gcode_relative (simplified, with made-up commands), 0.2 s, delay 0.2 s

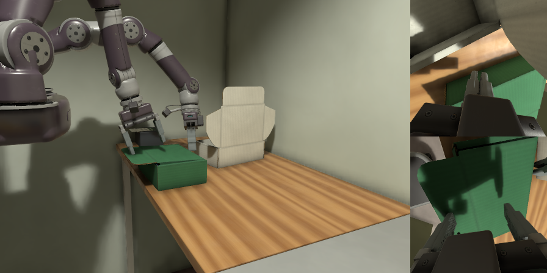R 367 5 113, 29 -8 -95, 96 0 29, 94. L 543 45 73, -7 -31 -95, -41 -86 31, 6. Base. Camera 124 -873 323, 45 87 -20, 89 -45 1

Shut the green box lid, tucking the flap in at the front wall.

T1 G91 G1 X5.4 Y0.4 Z-9.3 A-0.7 B-2.0 C-0.4 S93.5
T2 G91 G1 X-0.9 Y0.1 Z0.1 A0.0 B0.0 C0.0 S8.0
